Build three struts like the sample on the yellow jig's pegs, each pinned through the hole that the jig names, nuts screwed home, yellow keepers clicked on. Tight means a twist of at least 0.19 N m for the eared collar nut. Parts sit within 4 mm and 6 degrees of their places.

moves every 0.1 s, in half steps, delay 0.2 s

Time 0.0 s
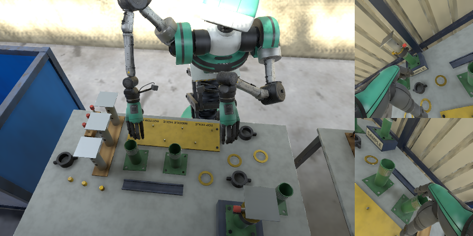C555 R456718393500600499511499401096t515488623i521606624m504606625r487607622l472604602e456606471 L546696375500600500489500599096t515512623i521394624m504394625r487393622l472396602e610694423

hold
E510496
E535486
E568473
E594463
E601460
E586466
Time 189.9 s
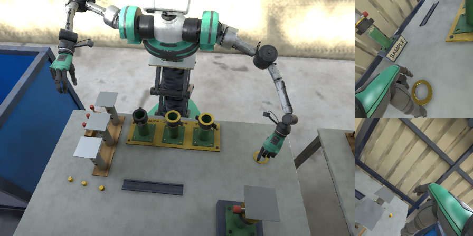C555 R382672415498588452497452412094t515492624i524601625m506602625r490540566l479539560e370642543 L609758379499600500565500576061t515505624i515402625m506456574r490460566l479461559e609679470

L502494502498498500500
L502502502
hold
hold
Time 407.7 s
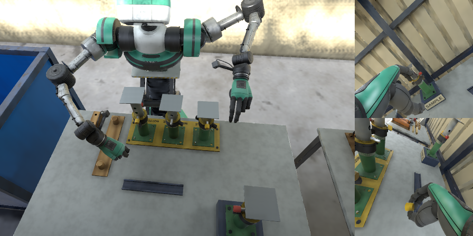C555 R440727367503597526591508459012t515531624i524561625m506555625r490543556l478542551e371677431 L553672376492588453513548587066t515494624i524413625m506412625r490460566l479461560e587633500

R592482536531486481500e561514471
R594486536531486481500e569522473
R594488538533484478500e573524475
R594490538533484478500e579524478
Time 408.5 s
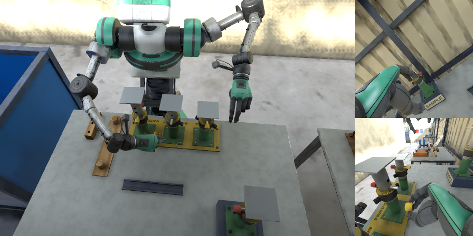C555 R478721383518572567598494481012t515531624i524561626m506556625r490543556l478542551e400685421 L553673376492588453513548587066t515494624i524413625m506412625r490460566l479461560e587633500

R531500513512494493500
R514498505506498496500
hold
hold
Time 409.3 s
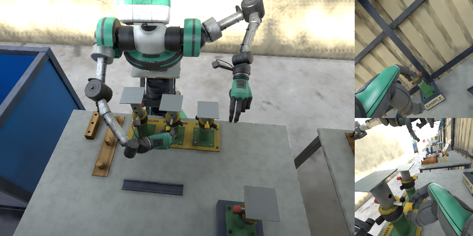C555 R488720387519561577598488485012t515531624i524561626m506556625r490543556l478542551e409687421 L553673376492588453513548587066t515494624i524413625m506412625r490460566l479461560e587633500

R502502510502510500500
R504502510502510500500
R504504510502508500500
R504504510502508500500
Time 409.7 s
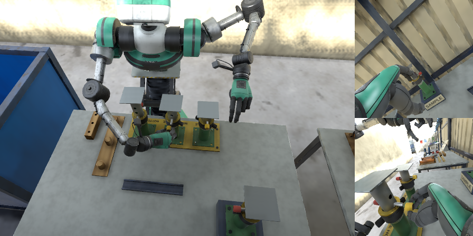C555 R489720389524560576597488479012t515531624i524561626m506555625r490543556l478542551e404690422 L553673376492588453513548587066t515494624i524413625m506412625r490460566l479461560e587633500

R504502508502508500500
hold
R500500502
hold
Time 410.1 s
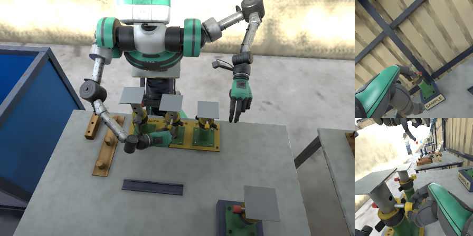C555 R490721391528559576596488474012t515531624i524561626m506555625r490543556l478542551e401691423 L553673376492588453513548587066t515494624i524413625m506412625r490460566l479461560e587633500

Ri498491496m501498499
hold
R500500500
Rt502512497m500498499
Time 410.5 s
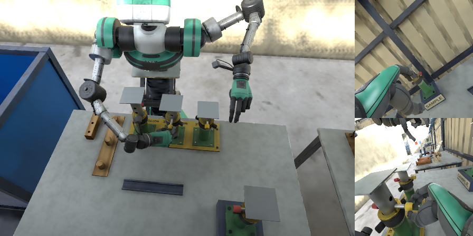C555 R490721391528559576596488474012t515531624i523561625m506555625r490543556l478542551e401691423 L553673376492588453513548587066t515494624i524413625m506412625r490460566l479461560e587633500

R500500502498500500500t502513496i499490497m500497499
R502500504494500500500
R502500508494500500500t502513496
R503498512496500500500i498489497
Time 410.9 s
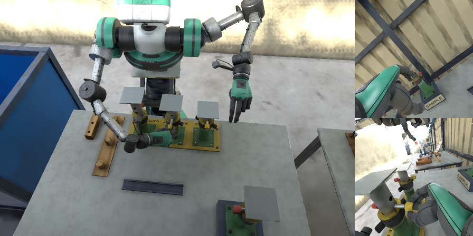C555 R490721391528561575596488474011t515532624i524561625m507555625r490543556l478542551e400691423 L553673376492588453513548587066t515494624i524413625m506412625r490460566l479461560e587633500

R501498514t503513496
R503498514
R503500514t503514496i497489496m499496498
R503500516i497488496
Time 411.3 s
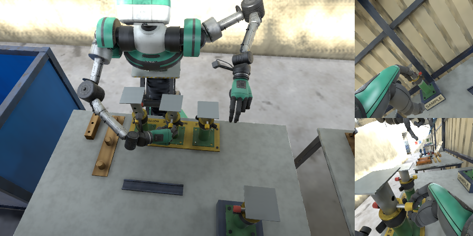C555 R491721393528562573596488474011t514532623i524561626m507555625r490543556l478542551e398692424 L553673376492588453513548587066t515494624i524413625m506412625r490460566l479461560e587633500

R501498514
R501498512m500497499
R500500510e492496500
Rt504515496
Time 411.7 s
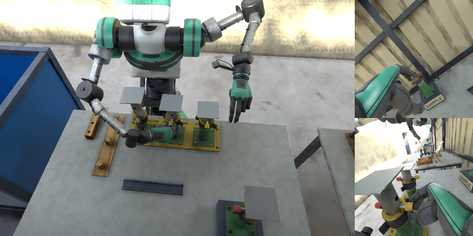C555 R491721396528562573596488474011t514532624i523561626m506554625r490543556l478542551e396693425 L553673376492588453513548587066t515494624i524413625m506412625r490460566l479461560e587633500

R500498504
R500498500
R500498496
R500498496
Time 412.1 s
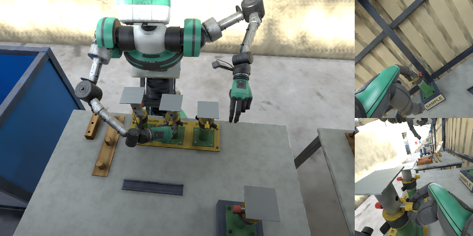C555 R491721396528562573596488474011t515532624i523561626m506555625r490543556l478542551e396692424 L553673376492588453513548587066t515494624i524413625m506412625r490460566l479461560e587633500

R500498494
hold
hold
hold
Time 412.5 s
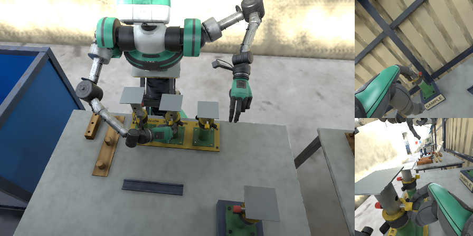C555 R491721396528562574596488474011t515532624i523561626m506554625r490543556l478542551e396692424 L553672376492588453513548587066t515494624i524413625m506412625r490460566l479461560e587633500

Rt502512497i499490497m500498499
Rt501504499i500497499m500499500
Rt500499500i500501500m500501500
Rt500499500i499501500m500501500
Rt500498500i499502500m500502500
Rt500498500i499502500m500503500
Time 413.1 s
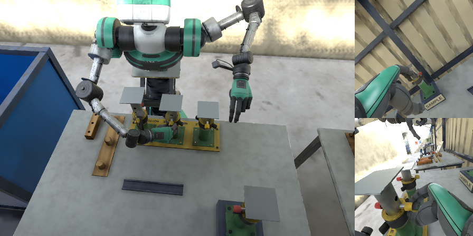C555 R491721395528562573596488474015t515530624i523563626m506556625r490543556l478542551e396692424 L553672376492588453513548587066t515494624i524413625m506412625r490460566l479461560e587633500

Rt500495500i500505500m500508500r500499502l500499501
Rt500491500i500508500m500515500r500497503l500500503
Rt500494500i501507499r500498506l501498505
Ri501504499m500508500r500499504l500499503
Rr500500503l501498505
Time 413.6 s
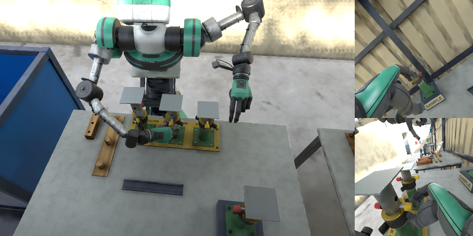C555 R491721395528562573596488474029t515523624i523569626m506566625r490541558l478541553e396692424 L553673376492588453513548587066t515494624i524413625m506412625r490460566l479461560e587633500

Rr500501504
Rl501499503
Rl500500502
Rr500500502
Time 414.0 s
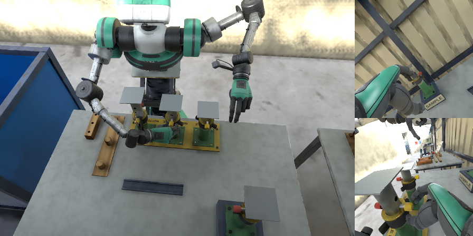C555 R491721395528562573596488474035t514522624i524572625m506571625r490540563l479539558e396692424 L553673376492588453513548587066t515494624i524413625m506412625r490460566l479461560e587633500

hold
Rr500499501
hold
R498500490
R495500472
R490494448496504502500t501495500i500506500m500506500
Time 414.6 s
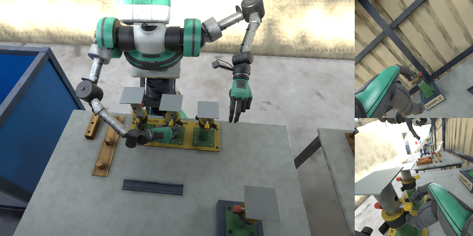C555 R491721395528562574596488474035t514522624i524572625m506571625r490540566l478539560e397692424 L553672376492588453513548587066t515494624i524413625m506412625r490460566l479461560e587633500

R481486431490514504500t501489500i500511500m500512500
R462472424484524509500t500484500i500516500m500516500
R443458427480530511500t500482500i500517500m500518500e446460498
R427446437478534511500t500482500i500515501m500517500e422454506
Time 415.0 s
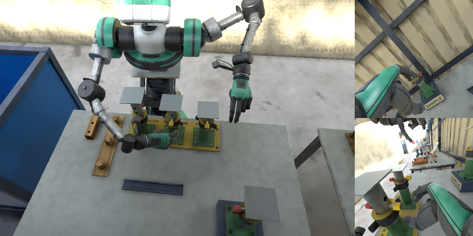C555 R487719382532567567594489467054t515513624i524582625m506582626r490540566l478539560e398688422 L553673376492588453513548587066t515494624i524413625m506412625r490460566l479461560e587633500

R416442448478534511500i500511500e409456518
R408440460478534511500i500506500e403460530
R403440470478534511500e404460538
R399440481478532511500e404460548
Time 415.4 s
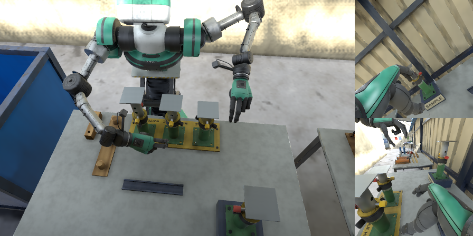C555 R471708370540578548584490447088t515495624i524598626m506598626r490540566l478539560e381679425 L553673376492588453513548587066t515494624i524413625m506412625r490460566l479461560e587633500

R397444489478532511500e408460556
R396448495478532511500e413462564
R394448499478534511500
R392450505478534511500
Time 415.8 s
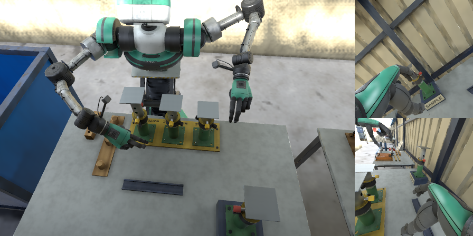C555 R451697366542587526571486431089t515494624i524599626m506599626r490540566l478539560e363671436 L553673376492588453513548587066t515494624i524413625m506412625r490460566l479461560e587633500

R392450509480532511500
R390454513480532511500
R391456517480532511500
R391460521478534511500
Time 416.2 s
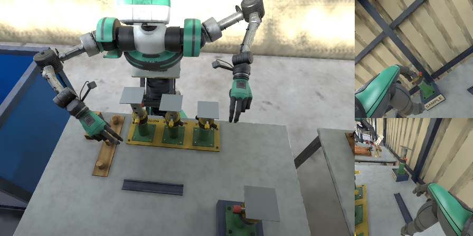C555 R428688367539592503554480418089t515494624i524599626m506599626r490540566l478539560e349666453 L553672376492588453513548587066t515494624i524413625m506412625r490460566l479461560e587633500

R391462523478534511500
R391464527481534513500
R391466529481532513500
R391468531481532513500
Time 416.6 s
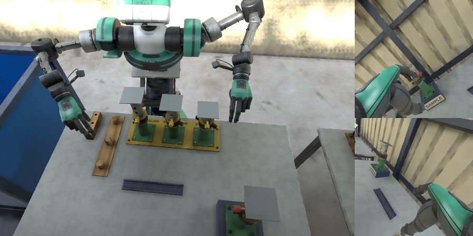C555 R406680371529594480535470411089t515494624i524599626m506599626r490540566l478539560e341663472 L553672376492588453513548587066t515494624i524413625m506412625r490460566l479461560e587633500

R391472533480532511500
R393474535480534511500
R396478537480532511500e502498592
R413482532484528511500
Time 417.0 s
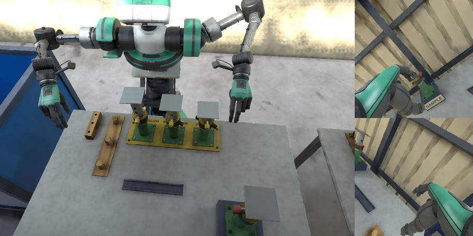C555 R383674377515591462517460410089t515494624i524599626m506599626r490540566l478539560e338661492 L553673376492588453513548587066t515494624i524413625m506412625r490460566l479461560e587633500

R437488525488520509500
R463498514494512504500
R482500505498506502500
hold
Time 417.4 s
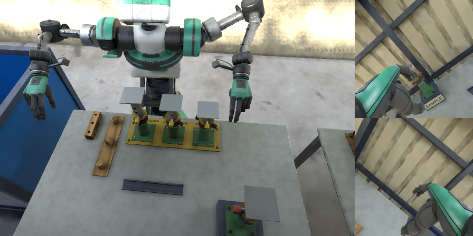C555 R369671382503588452506452412089t515494624i524599626m506599626r490540566l478539560e340661504 L553672376492588453513548587066t515494624i524413625m506412625r490460566l479461560e587633500

hold
hold
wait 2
R502500500
hold
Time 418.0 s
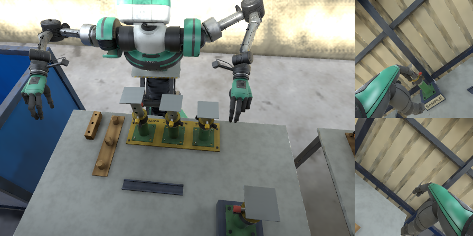C555 R368671382503588452505452412089t515494624i524599626m506599626r490540566l478539560e340661504 L553672376492588453513548587066t515494624i524413625m506412625r490460566l479461560e587633500

hold
hold
R508498504500494500500
R516496507500486500500
R533496515502476502500
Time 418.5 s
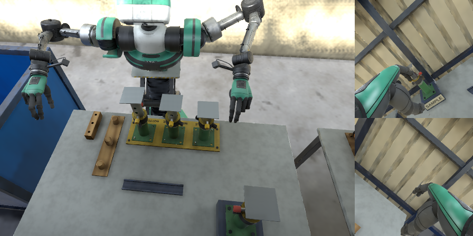C555 R369671382503588453506452412089t515494624i524599626m506599626r490540566l478539560e340661504 L553672376492588453513548587066t515494624i524413625m506412625r490460566l479461560e587633500

R545496520504468502500
R557496525506464502500
R561498527506462502500
R563500527506460504500
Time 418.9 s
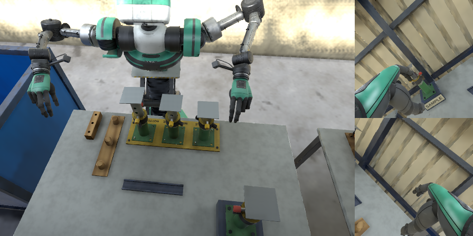C555 R378671386511589456524454414089t515494624i524599626m506599626r490540566l478539560e340661505 L553672376492588453513548587066t515494624i524413625m506412625r490460566l479461560e587633500

R563502527504458504500
R565502529504460502500
R567504529504460502500
R569506531506460504500
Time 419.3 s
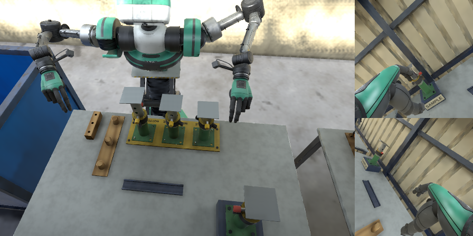C555 R391671392520591463548458423089t515494624i524599626m506599626r490540566l478539560e339662502 L553672376492588453513548587066t515494624i524413625m506412625r490460566l479461560e587633500

R569508531504460504500
R569508531504460504500
R569510531504460504500
R569512531506460504500
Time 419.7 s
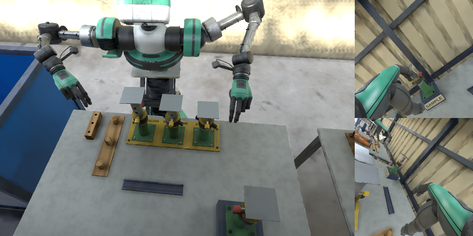C555 R405673398526592472569462438089t515494624i524599626m506599626r490540566l478539560e339662496 L553672376492588453513548587066t515494624i524413625m506412625r490460566l479461560e587633500

R572514533504460506500
R574516533504460506500
R574518535504462506500
R574520535504462506500
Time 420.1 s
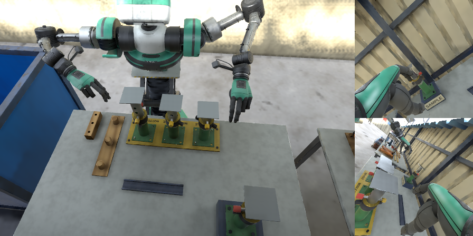C555 R420675405529594483585466459089t515494624i524599626m506599626r490540566l478539560e338661487 L553672376492588453513548587066t515494624i524413625m506412625r490460566l479461560e587633500

R574520535504462506500e509496434
R574522533504462508500e515492427
R567522531504464508500
R551520526502472506500
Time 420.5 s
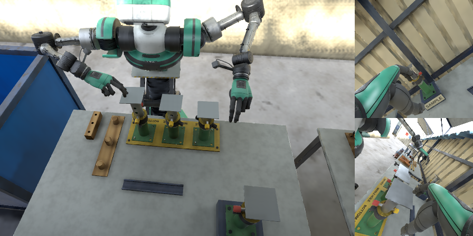C555 R435680412527596493594472482089t515494624i524599626m506599626r490540566l478539560e340661473 L553672376492588453513548587066t515494624i524413625m506412625r490460566l479461560e587633500

R533514517502482504500
R516506509502490502500
hold
hold
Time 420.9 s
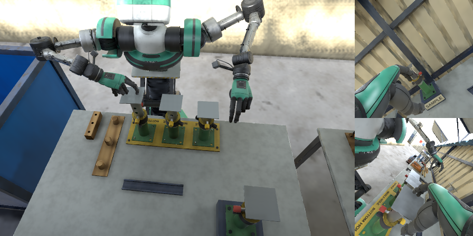C555 R443683416524597499597476496089t515494624i524599626m506599626r490540566l478539560e343660465 L553673376492588453513548587066t515494624i524413625m506412625r490460566l479461560e587633500

R500500500
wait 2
R508498498
R518498495
R520498495
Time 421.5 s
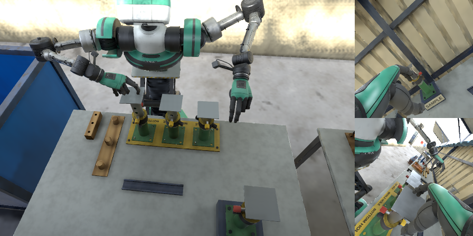C555 R443683416525597499597475496089t515494624i524599626m506599626r490540566l478539560e343661464 L553672376492588453513548587066t515494624i524413625m506412625r490460566l479461560e587633500

R518500495
R514500497
R512498499
R510498500
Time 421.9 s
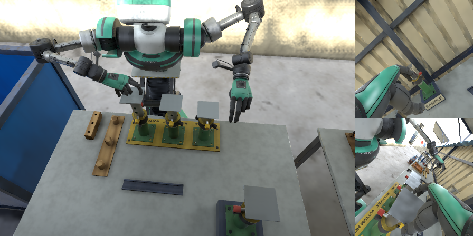C555 R447683415524597499597476496089t515494624i524599626m506599626r490540566l478539560e345660460 L553673376492588453513548587066t515494624i524413625m506412625r490460566l479461560e587633500

R510498500
R508498500
R506498500
R504498500
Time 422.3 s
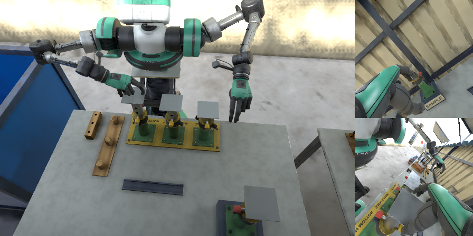C555 R449683415524597499597476496090t515494624i524599626m506599626r490540566l478539560e346660459 L553672376492588453513548587066t515494624i524413625m506412625r490460566l479461560e587633500

R504500500
R502500500
hold
hold
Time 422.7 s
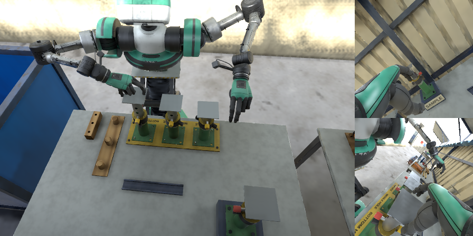C555 R450683415524597499597476496090t515494624i524599626m506599626r490540566l478539560e346660458 L553672376492588453513548587066t515494624i524413625m506412625r490460566l479461560e587633500

R488494501
R474488503
R466470504
R466454504
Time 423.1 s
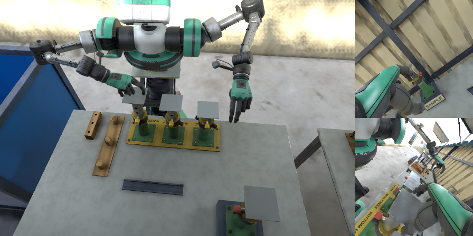C555 R447682415525597499597475496089t515494624i524599626m506599626r490540566l478539560e345660460 L553673376492588453513548587066t515494624i524413625m506412625r490460566l479461560e587633500

R466442502498508498500
R462438500498516498500
R454442494496526496500
R443448489496534496500
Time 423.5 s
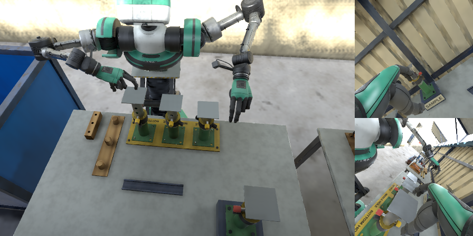C555 R440671415526597497596474491089t515494624i524599626m506599626r490540566l478539560e343658465 L553673376492588453513548587066t515494624i524413625m506412625r490460566l479461560e587633500

R437458483496538496500
R433464477496538496500
R433474471496538494500
R431482469494538494500
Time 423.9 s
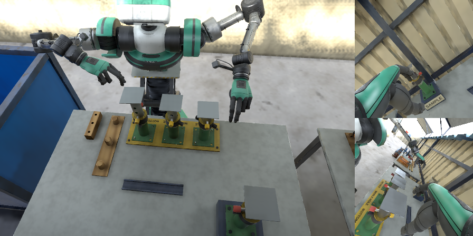C555 R428662412527596487590471469089t515494624i524599626m506599626r490540566l478539560e340658477 L553672376492588453513548587066t515494624i524413625m506412625r490460566l479461560e587633500

R429490469494538496500
R428494467494540496500
R428498465496540496500
R430502465496538494500
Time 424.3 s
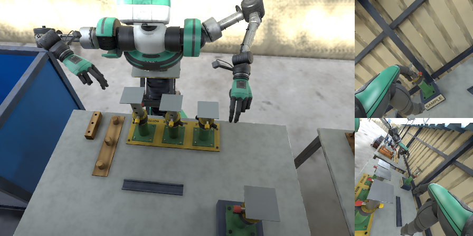C555 R414659405525594477578466447089t515494624i524599626m506599626r490540566l478539560e338660488 L553672376492588453513548587066t515494624i524413625m506412625r490460566l479461560e587633500

R430506465494538496500
R430510465494538496500
R432514465494538496500e499512530
R432516465494540494500
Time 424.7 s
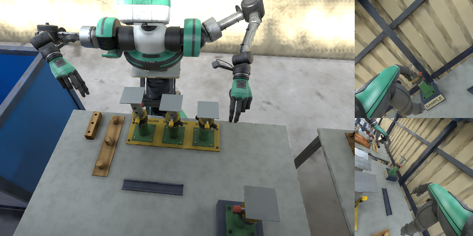C555 R399660398521592467560461430089t515494624i524599626m506599626r490540566l478539560e339661497 L553672376492588453513548587066t515494624i524413625m506412625r490460566l479461560e587633500

R432516465494540494500
R434520465496538496500
R436522465496538496500
R436524467494538496500
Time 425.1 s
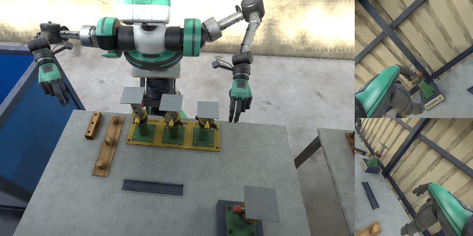C555 R385664390515590459537457418089t515494624i524599626m506599626r490540566l478539560e339663501 L553672376492588453513548587066t515494624i524413625m506412625r490460566l479461560e587633500

R439524469494538496500
R445524470494536496500
R459520478496528496500
R473514485498520498500
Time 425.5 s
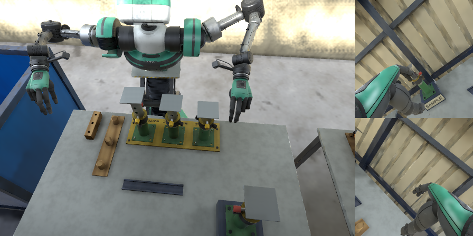C555 R372669384506588454513453413089t515494624i524599626m506599626r490540566l478539560e339663504 L553672376492588453513548587066t515494624i524413625m506412625r490460566l479461560e587633500

R488506493
R496502498
hold
hold
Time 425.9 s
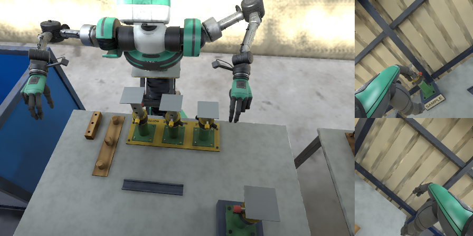C555 R368671382503588452505452412089t515494624i524599626m506599626r490540566l478539560e339662503 L553672376492588453513548587066t515494624i524413625m506412625r490460566l479461560e587633500

hold
R510498504500496500500
R520496507502488502500
R539496514504476504500
R555498520506468504500
R565498523506464504500
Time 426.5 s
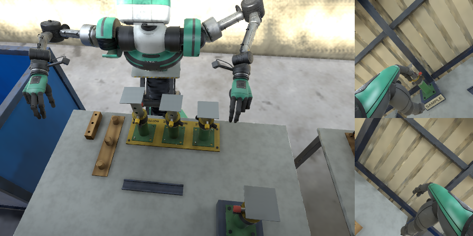C555 R372670383506589454513454412089t515494624i524599626m506599626r490540566l478539560e339662503 L553672376492588453513548587066t515494624i524413625m506412625r490460566l479461560e587633500

R569500525506462504500
R571500527506460504500
R571504529506460504500
R569504531506460504500
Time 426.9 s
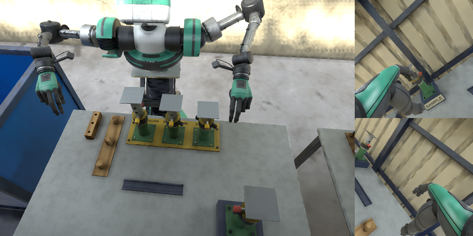C555 R387670388514591460537458417089t515494624i524599626m506599626r490540566l478539560e339662501 L553672376492588453513548587066t515494624i524413625m506412625r490460566l479461560e587633500

R569506531506460504500
R569508531506460504500
R571510531506460504500
R571512531506460504500
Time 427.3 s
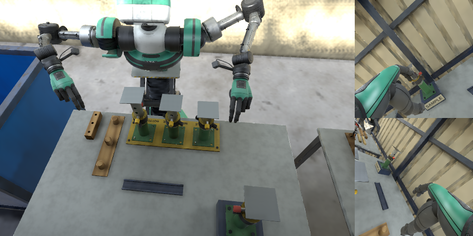C555 R401672395521593468560462429089t515494624i524599626m506599626r490540566l478539560e339662497 L553672376492588453513548587066t515494624i524413625m506412625r490460566l479461560e587633500

R571512531506460504500
R570512533506462504500
R568514533504462504500
R568516533504460504500
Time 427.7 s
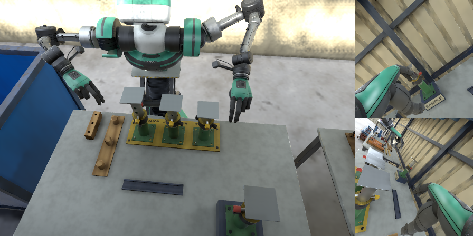C555 R416674401525594479578467447089t515494624i524599626m506599626r490540566l478539560e338661488 L553672376492588453513548587066t515494624i524413625m506412625r490460566l479461560e587633500

R568516533504460504500
R568516533504460504500e505492442
R568518533504462504500
R564518533504462506500
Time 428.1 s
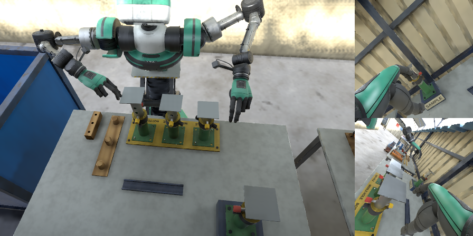C555 R429678408527596489591471470089t515494624i524599626m506599626r490540566l478539560e339661478 L553672376492588453513548587066t515494624i524413625m506412625r490460566l479461560e587633500

R558520533504464504500
R543514524502472504500
R529510517502482502500
R514504507502490500500
